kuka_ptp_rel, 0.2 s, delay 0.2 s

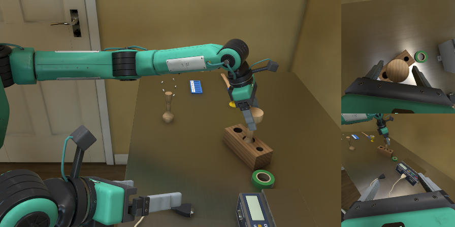R joints 51 38 -16 117 -111 80 -22, 628 -195 252, 63 62 -46, 77 -50 39, 110. L joints 84 22 -59 51 -119 84 9, 869 240 139, 41 -8 -91, -23 -97 -2, 82. Torso joints 549. Camera 702 -554 650, -9 83 -54, 99 12 2

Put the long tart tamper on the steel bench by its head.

L: PTP_REL {A1 0.01, A2 -0.02, A3 0.00, A4 -0.06, A5 0.00, A6 -0.01, A7 -0.03}
